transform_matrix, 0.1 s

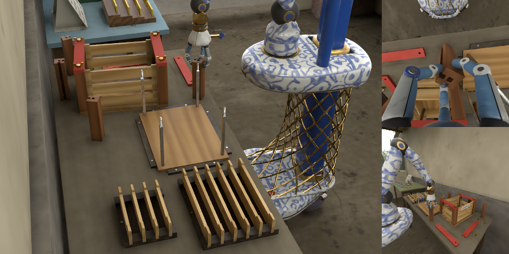R 405 -5 947, 0 0 -100, 56 83 0, 27, tips 0 -14 143, 24 9 146, -23 9 146. Base. Camera 826 1753 1953, -17 -79 -59, -98 21 0
matrix: -0.831 0.556 0.000 0.405 0.556 0.831 0.000 -0.005 0.000 0.001 -1.000 0.947; gripper: 0.027; thumb: 0.000 -0.014 0.143; index: 0.024 0.009 0.146; middle: -0.023 0.009 0.146
base: 0.000 0.000 0.000

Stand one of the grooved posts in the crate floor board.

matrix: -0.846 0.534 0.002 0.400 0.534 0.846 0.000 0.002 -0.001 0.001 -1.000 0.979; gripper: 0.012; thumb: 0.000 -0.010 0.141; index: 0.005 0.003 0.139; middle: -0.004 0.004 0.139
